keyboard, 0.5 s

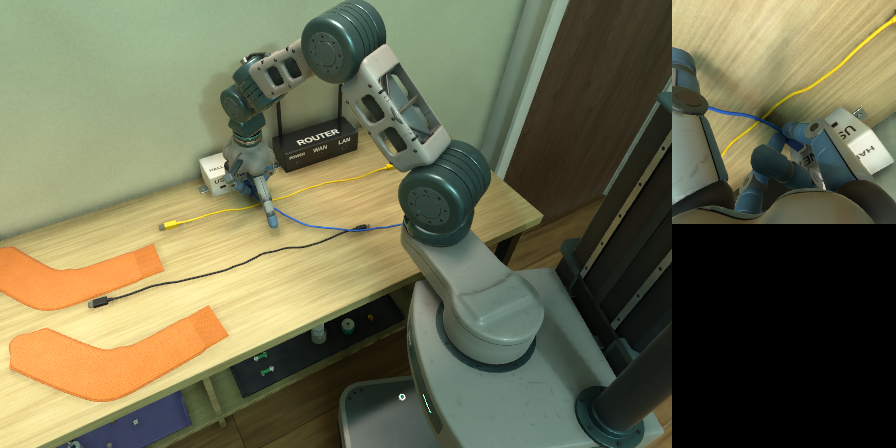R -180 768 839, -7 99 13, -48 -15 87, 84, tips 0 -126 136, 10 0 158, 0 -23 98, -10 0 158. Base. Camera 1551, 2 73 69, 100 -2 0

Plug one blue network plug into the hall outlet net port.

> a9 w20 x1 index 10 0 5 ring -12 0 5
